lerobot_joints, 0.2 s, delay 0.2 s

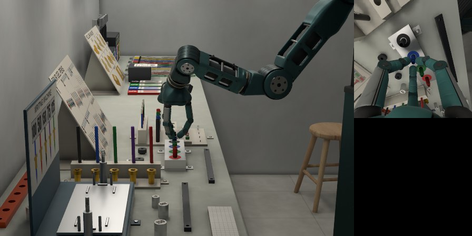R joints -74 31 82 -37 -96 -120, 277 447 76, 0 0 -100, -100 -8 0, 13, tips 0 -15 152, 13 8 152, -12 7 153. Torso joints 676. Base. Camera -1227 1226 564, 86 -45 -25, -46 -89 1
{"j1.pos": -74.1, "j2.pos": 30.8, "j3.pos": 82.4, "j4.pos": -37.4, "j5.pos": -95.6, "j6.pos": -119.9, "grip.pos": 9, "thumb_x.pos": 0.0, "thumb_y.pos": -14.9, "thumb_z.pos": 152.4, "index_x.pos": 13.2, "index_y.pos": 7.6, "index_z.pos": 152.5, "middle_x.pos": -12.4, "middle_y.pos": 7.1, "middle_z.pos": 152.5, "t1.pos": 676.3, "forward.pos": 0.0, "left.pos": 0.0, "turn_left.pos": 0.0}

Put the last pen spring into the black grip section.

{"j1.pos": -73.3, "j2.pos": 30.9, "j3.pos": 85.2, "j4.pos": -37.3, "j5.pos": -97.4, "j6.pos": -122.3, "grip.pos": 9, "thumb_x.pos": 0.0, "thumb_y.pos": -15.1, "thumb_z.pos": 152.4, "index_x.pos": 13.2, "index_y.pos": 7.9, "index_z.pos": 152.5, "middle_x.pos": -12.8, "middle_y.pos": 7.2, "middle_z.pos": 152.7, "t1.pos": 676.3, "forward.pos": 0.3, "left.pos": 0.0, "turn_left.pos": 0.0}
